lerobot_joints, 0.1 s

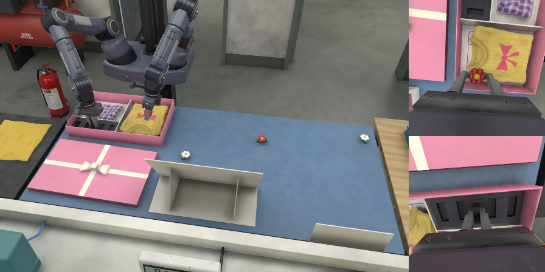R joints 7 56 19 90 -49 50 -139, 519 -142 50, 0 0 -100, 0 -100 0, 13. L joints -4 40 1 95 -11 46 -78, 500 134 137, 0 -22 -98, -100 0 0, 49. Torso joints 557. Base. Camera 1728 592 1213, -72 -12 -69, -16 99 0
{"right_j1.pos": 7.3, "right_j2.pos": 55.6, "right_j3.pos": 19.0, "right_j4.pos": 89.6, "right_j5.pos": -49.3, "right_j6.pos": 49.8, "right_j7.pos": -139.0, "right_grip.pos": 12, "left_j1.pos": -4.0, "left_j2.pos": 39.8, "left_j3.pos": 0.7, "left_j4.pos": 95.1, "left_j5.pos": -11.1, "left_j6.pos": 45.9, "left_j7.pos": -77.7, "left_grip.pos": 45, "t1.pos": 556.7, "forward.pos": 0.0, "left.pos": 0.0, "turn_left.pos": 0.0}

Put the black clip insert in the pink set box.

{"right_j1.pos": 7.3, "right_j2.pos": 56.0, "right_j3.pos": 18.8, "right_j4.pos": 89.6, "right_j5.pos": -49.5, "right_j6.pos": 49.4, "right_j7.pos": -138.8, "right_grip.pos": 9, "left_j1.pos": -4.0, "left_j2.pos": 39.8, "left_j3.pos": 0.7, "left_j4.pos": 95.1, "left_j5.pos": -11.1, "left_j6.pos": 45.9, "left_j7.pos": -77.7, "left_grip.pos": 41, "t1.pos": 556.7, "forward.pos": 0.0, "left.pos": 0.0, "turn_left.pos": 0.0}
